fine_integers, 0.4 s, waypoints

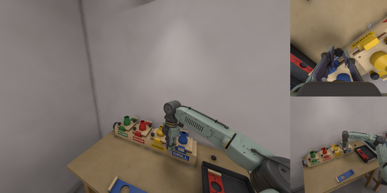R 713 121 122, 0 0 -100, 65 76 0, 26. Base. Camera 240 42 568, 85 43 -29, 45 -89 0
71259,12124,12234,10851,29448,-17,2561,0,0,0

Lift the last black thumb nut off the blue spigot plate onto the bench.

68129,13238,4930,13973,28110,-3,2259,-11,-3,-2
